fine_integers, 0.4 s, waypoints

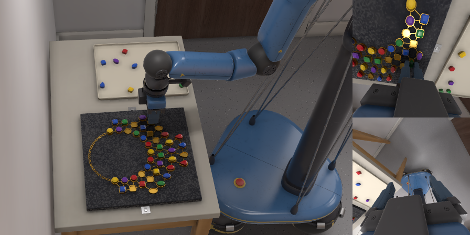R 532 11 141, 0 0 -100, 0 -100 0, 94. L 344 470 44, 0 0 -100, 57 -82 0, 12. Base. Camera -69 1438 1387, 21 -58 -79, -90 -44 9
53178,1120,14112,31414,-1,-6,9400,34371,46982,4438,29991,9314,-27,1228,0,0,0

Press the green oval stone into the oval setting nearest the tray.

53186,1144,14106,31415,0,-5,9400,34379,47024,2724,29994,9313,-12,0,-1,-7,-2
